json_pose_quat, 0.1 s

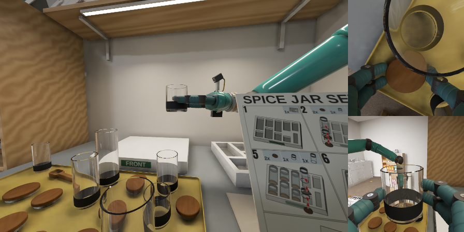R 517 -75 256, 1 100 3, 100 -1 1, 52, tips 0 -39 145, 12 30 146, -12 30 146. L 465 456 24, 0 2 -100, 24 -97 -2, 56, tips 0 38 146, 12 -36 147, -12 -36 147. Base. Camera 188 -13 236, 99 -14 -8, -14 -99 0
{"right": {"position": [0.517, -0.075, 0.256], "rotation": [0.504, -0.492, -0.492, -0.511], "gripper": 0.052, "thumb": [0.000, -0.039, 0.145], "index": [0.012, 0.030, 0.146], "middle": [-0.012, 0.030, 0.146]}, "left": {"position": [0.465, 0.456, 0.024], "rotation": [0.009, -0.992, -0.123, -0.001], "gripper": 0.056, "thumb": [0.000, 0.038, 0.146], "index": [0.012, -0.036, 0.147], "middle": [-0.012, -0.036, 0.147]}, "base": [0.000, 0.000, 0.000]}

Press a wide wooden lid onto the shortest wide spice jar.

{"right": {"gripper": 0.037, "thumb": [0.000, 0.001, 0.130], "index": [0.012, -0.004, 0.134], "middle": [-0.012, -0.003, 0.134]}, "left": {"gripper": 0.040, "thumb": [0.000, 0.031, 0.144], "index": [0.012, -0.031, 0.146], "middle": [-0.012, -0.031, 0.146]}}
